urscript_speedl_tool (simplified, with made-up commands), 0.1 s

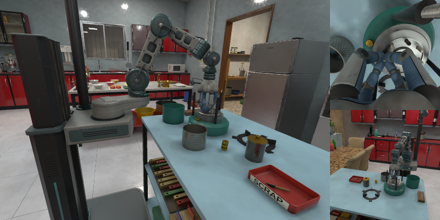R 233 238 826, 0 100 0, 99 0 14, 7, tips 0 -14 157, 12 0 158, 0 12 157, -13 0 158. Base. Camera 374, 1 29 96, 100 -2 0

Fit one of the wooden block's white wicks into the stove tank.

speedl(in_tool([0.000, 0.000, 0.000, 0.00, 0.00, 0.00]), a=5)
rq_move(235)
set_thumb([0.000, 0.000, 0.000])
set_index([0.000, 0.000, 0.000])
set_middle([0.000, 0.000, 0.000])
set_ring([0.000, 0.000, 0.000])
set_base([0.000, 0.000, 0.00])
